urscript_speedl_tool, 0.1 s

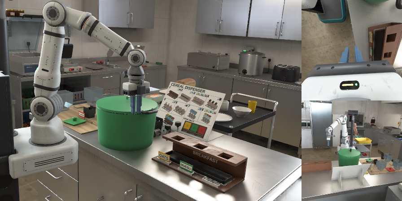R -44 366 1261, 2 100 -2, 77 -1 64, 18. Base. Camera 641, 1 25 97, 100 -5 0

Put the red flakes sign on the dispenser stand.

speedl(in_tool([0.142, 0.021, -0.004, 0.00, 0.00, 0.00]), a=5)
rq_move(214)
set_base([0.000, 0.000, 0.00])
